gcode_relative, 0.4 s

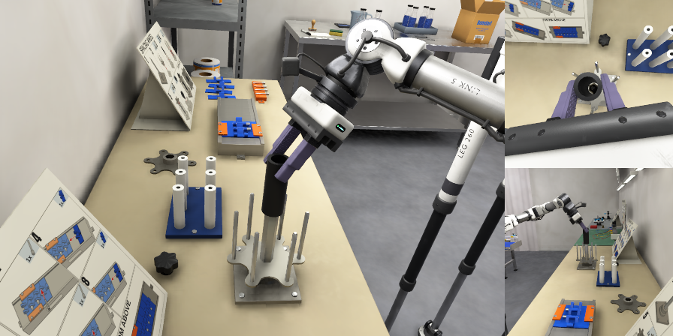R 777 -5 247, 57 -1 -82, -1 -100 0, 37. Camera 1017 438 546, -34 -78 -52, -93 36 7

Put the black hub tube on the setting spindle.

G91 G1 X0.0 Y-0.4 Z-49.3 A0.0 B0.0 C0.0 S0.0
